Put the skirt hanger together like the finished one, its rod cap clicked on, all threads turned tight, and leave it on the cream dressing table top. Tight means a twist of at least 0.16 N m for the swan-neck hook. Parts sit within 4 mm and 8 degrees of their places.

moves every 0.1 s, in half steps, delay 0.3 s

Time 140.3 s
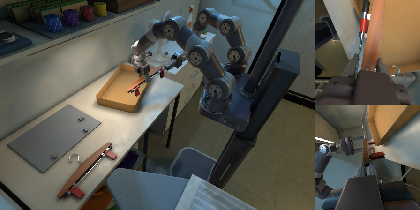C542 R523661520430522432516597516012e578583544 L488672498516597516431500572055e521571455

hold
hold
R501498496500500500520
hold
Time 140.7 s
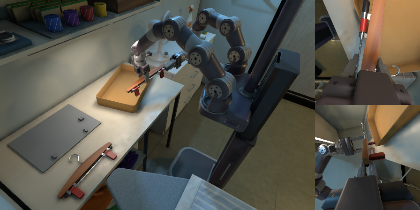C542 R522661519430522433516597516012e577583543 L488672498516597516430500572055e521571455

hold
hold
R504498501
R514494511
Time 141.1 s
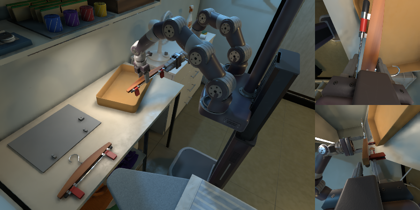C542 R522661519430522433516597515032e577583543 L488672498516597516431500572055e521571455

R526490523
R542484536
R548484550504502503500 L504498499
R512496563522518514500 L510498500500498500500
R472512574542536526500 L518500499
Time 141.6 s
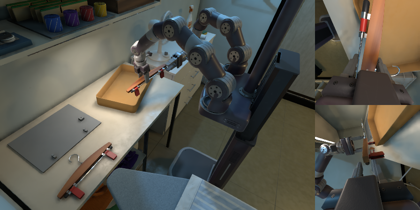C542 R527660524430522433516597515032e582581546 L488672498516597516431500572055e521571455

R458520582556544527500 L536504501500496500500
R463522587561544520500 L556508505500494500500
R475522591565544510500 L578510507498490502500
R486524597567544502500 L594514508498488502500
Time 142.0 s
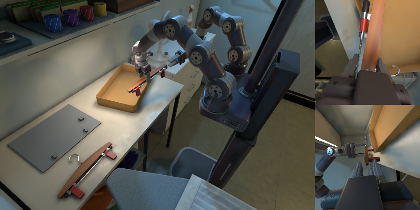C542 R526661538416525451508594533032e587581548 L491672499516598516430500571055e523570455

R498526599567542492500 L604516510498488502500
R508526599566542482500 L608518510498488502500
R520530597564540471500 L610520511498486500500
R532532591558538462500 L606522510498486500500
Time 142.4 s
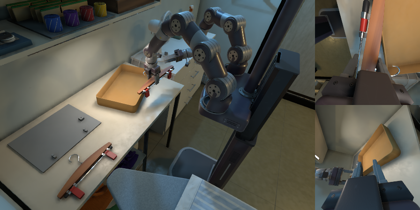C542 R521667561406534498522565573032e587581546 L512676501512598515423500564055e533565459

R545538584552536451500 L598530508498488500500
R556544570542530441500 L584536508498488500500
R563556544525522431500 L562550506496490501500
R562562516507514432500 L538558503493494505500
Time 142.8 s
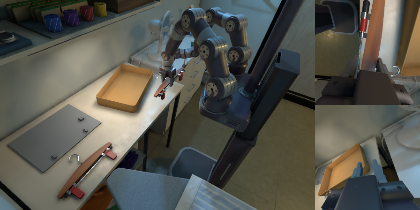C542 R528675581422549539554520582032e585580542 L534682504509599514417500556055e545564466

R539540499498508455500 L516560503491496506500
R513512494497504481500 L503552505488498508500
R503500496 L497536504488498508500
L498520500493500507500
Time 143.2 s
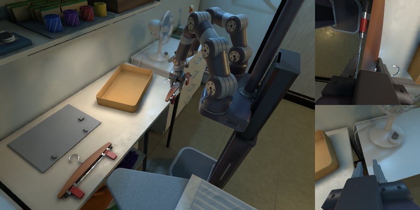C542 R539685587451570552563488577032e582579539 L544693505506599510414500551055e550573475

L498506498497500504500
L500500498
hold
hold
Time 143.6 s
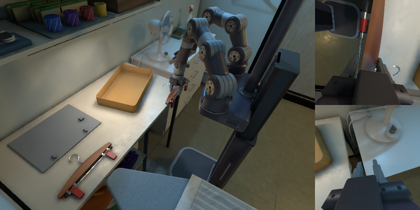C542 R540686587455573552563486576032e582579539 L543701506501600502414500551055e551578479

hold
hold
hold
hold
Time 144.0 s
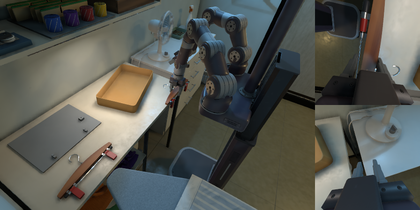C542 R539686587455573552563486576032e582579539 L543701506501600502414500550055e551578479

hold
L491500502
L480504508
L469506514
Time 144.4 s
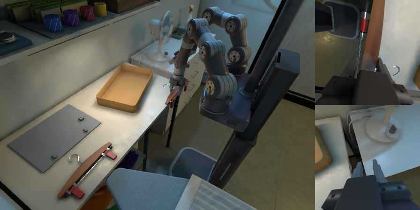C542 R539686587455573552563486576032e582579539 L543701506501600502414500550055e551578479

L461508521
L457510524
L455512524
L457514522
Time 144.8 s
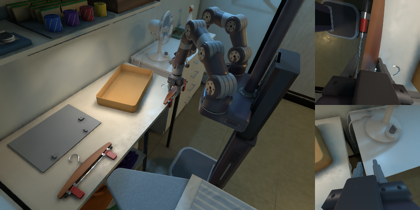C542 R539686587455573552563486576032e582579539 L538702509501600502414500550055e547582480

L457518522
L464524520500500502500
L470526517
L479522512500500502500
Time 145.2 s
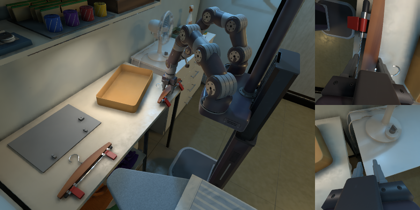C542 R539686587455573552563486576032e582579539 L528706514501600502414500550055e542589481

L487514506500500502500
L494506501
hold
hold
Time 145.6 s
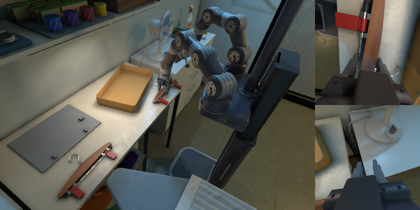C542 R539686587455573552563486576032e582579539 L523712518500600500414500550055e539597482

L500498498500500500500
hold
hold
R500496498500500500468 L503498496500500500511
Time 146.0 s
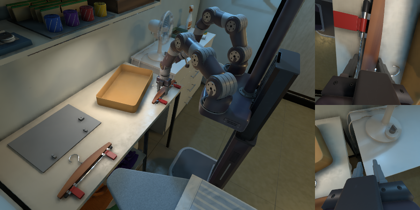C542 R539686587455573552563486576032e582579539 L522712518500600500414500550055e539597482

hold
hold
L500498498
R504502491496500497500 L500494498
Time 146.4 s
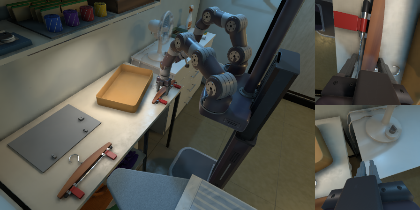C542 R539686587455573552563486576000e582579539 L522712518500600500414500550066e539597482

R522526459478496477500 L500478498
R541550424457492457500 L499458494
R553558404447490449500 L493444474
R559556395445490447500 L483440450
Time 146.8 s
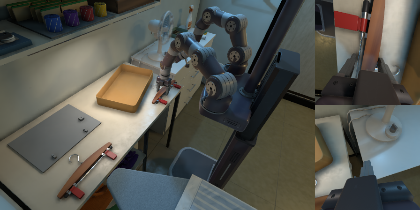C542 R541689584459579545561487578000e582578538 L522710518500600500414500550066e539595482

R555544405454492453500 L471466419
R543532423462494464500 L463498395
R527518454477496479500 L459512382498502500500
R509504483491498492500 L460514387
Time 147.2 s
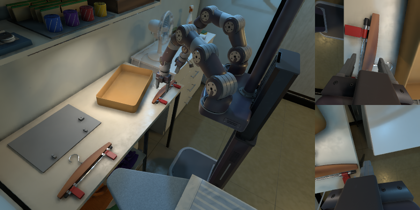C542 R553700564491599510553496585000e577579538 L518700509500600501414500550066e537583475

L466512400
L474510422
L486506455
hold
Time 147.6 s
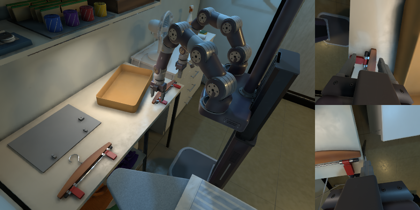C542 R556702558500600500551501586000e575581539 L510703486500600501414500551066e526580466

L501500496
hold
R501500496 L500500498500500500460
R498506489500502500500 L497504495500502500460
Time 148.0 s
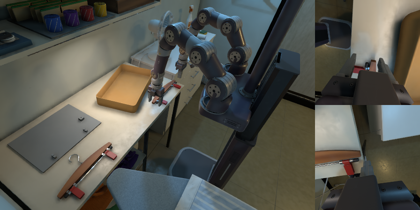C542 R556702558500600499551501586000e575581539 L508704480500600500414500551066e524580463

R493512482 L493508493500502500460
R495518485502502500500 L495514493500500500474
R498520491 L498520498
R499522494 L504524503
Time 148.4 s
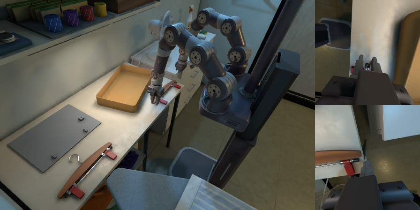C542 R555704556500600499552501586000e574582539 L507705479500600500415500552011e523581463

R497522493 L505522505
R496518491 L507518505
R494512487 L506512509
R492504486 L508506512
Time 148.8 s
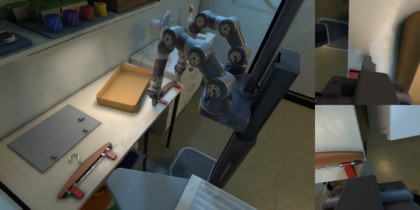C542 R554710555500600500552500585000e572586539 L507711480500600500414501552000e522586464

R493500484 L510500512
R494498487 L508498510
R494498489 L507496507
R494498489 L506496509
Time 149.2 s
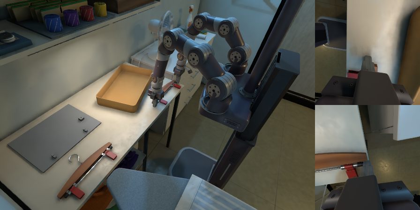C542 R553711553500600500552500585000e570588537 L509712482500600500414501552000e523588466

R495500485 L506498513
R495500483 L505496515504502501500
R495500481 L507496516
R494500480 L507496518
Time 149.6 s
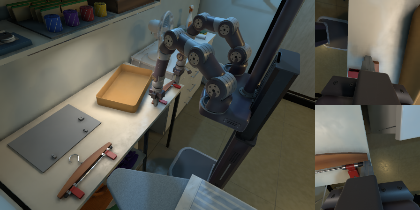C542 R552711552500600501553499585000e569588536 L510712483500600498414501551000e524588467

hold
hold
R494500478 L506496520
L506496522
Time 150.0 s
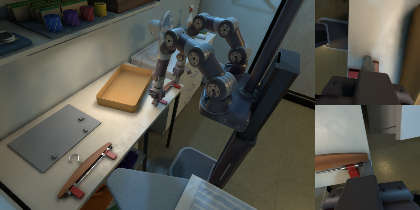C542 R552711552501600503553497585000e569588536 L510712483500600497415501552000e524588468

hold
hold
R501500486 L502498513
R505498495 L497498506
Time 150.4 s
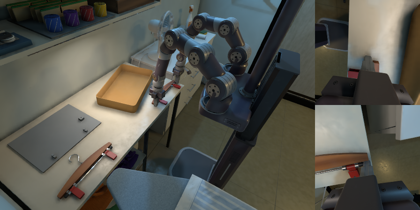C542 R552711552501600503553497585000e569588536 L510712483499600497415501552000e525588468

R507494503 L495494495
R510486510 L492486486
R510468512 L493468484
R508452510 L494454487
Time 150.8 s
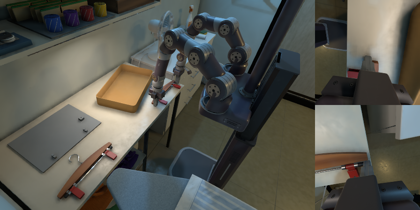C542 R553711553500600501552499585000e570588537 L509711482500600500415500552000e524587467

R506464503 L498464491
hold
hold
hold
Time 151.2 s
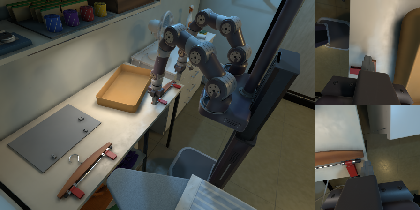C542 R554704554500600500552500585000e573581537 L508704480500600500415500552000e524581463

hold
hold
R509472494500500500540 L509472494500500500540
R516446491500500500540 L516446491500500500540
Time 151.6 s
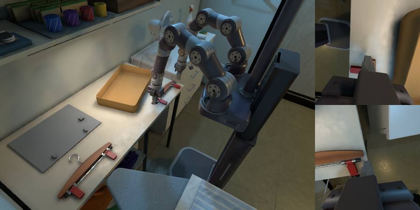C542 R554704555500600500552500585000e573581537 L507704480500600500415500552000e524581463

R519430487500500500540 L519432487500500500540
R521426486500500500520 L521428486500500500520
R518436489 L519436487
R514448490 L514450490
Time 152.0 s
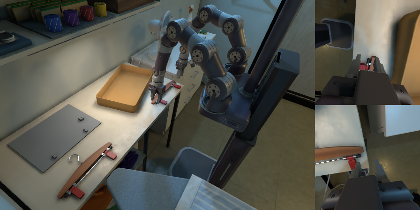C542 R557692553500600500552500585060e577573534 L510693479500600500415500552060e527572460

R507472495 L507472495
R502490498
hold
hold
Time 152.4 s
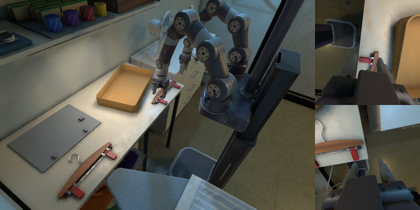C542 R560684551500600500552500585060e582564530 L513684477500600500415500552060e532563456

L503498496
hold
hold
hold
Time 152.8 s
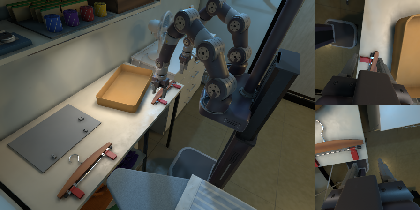C542 R559684552500600500552500585060e582564530 L513684477500600500415500552060e532563456

hold
hold
hold
hold
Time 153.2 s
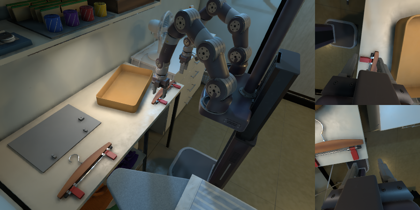C542 R559684551500600500552500585060e582564530 L513684477500600500415500552060e532563456

hold
hold
hold
hold
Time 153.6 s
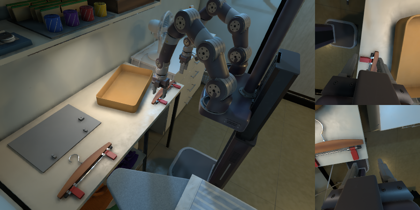C542 R560684551500600500552500585060e582564530 L513684477500600500415500552060e532563456

done
